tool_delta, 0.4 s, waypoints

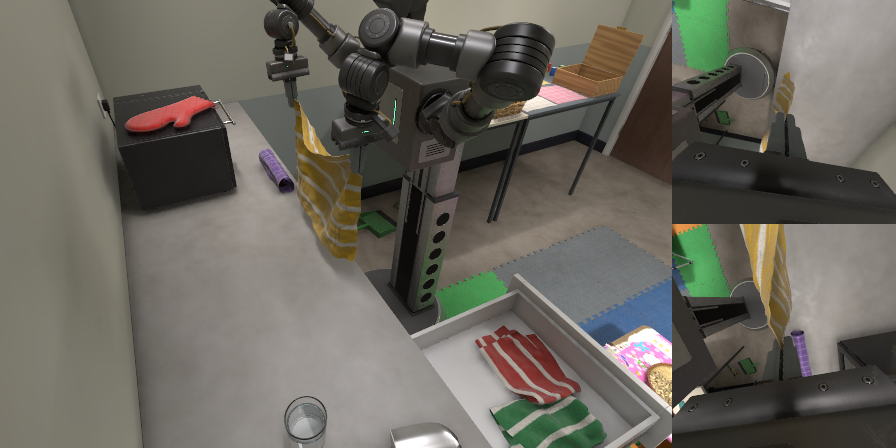R -126 456 1142, 9 99 -10, -90 4 -43, 2. L 48 456 773, -2 99 14, -90 4 -43, 2. Camera 1739, 0 63 78, 100 0 0

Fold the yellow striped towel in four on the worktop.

R497440511505495500498 L512441509505505500501
